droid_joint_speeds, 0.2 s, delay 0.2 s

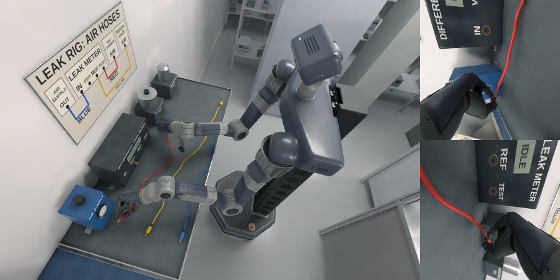R joints -43 41 7 67 -57 -79 -2, 589 -26 64, 21 -73 -65, 96 29 -1, 3, tips 15 33 124, 16 58 126, 6 45 63, -10 43 56, -22 42 51. L joints 39 28 -22 88 0 -56 -51, 590 463 65, 26 72 -64, -94 34 0, 2, tips 15 -34 124, 16 -56 125, 7 -45 63, -10 -42 56, -22 -41 51. Torso joints 572. Base. Camera 264 626 943, 7 -58 -81, -97 -24 9

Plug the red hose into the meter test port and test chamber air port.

[0.07, -0.28, 0.19, 0.63, 0.58, 0.32, -0.92, 1.00, 0.000, 0.022, -0.015, 0.004, -0.028, -0.018, 0.000, 0.000, 0.000, 0.000, 0.000, 0.000, 0.000, 0.000, 0.000, -0.06, -0.09, -0.14, 0.36, 0.42, -0.25, -0.35, 1.00, 0.000, 0.000, 0.000, 0.000, 0.000, 0.000, 0.000, 0.000, 0.000, 0.000, 0.000, 0.000, 0.000, 0.000, 0.000, -0.004, 0.000, 0.000, 0.00]
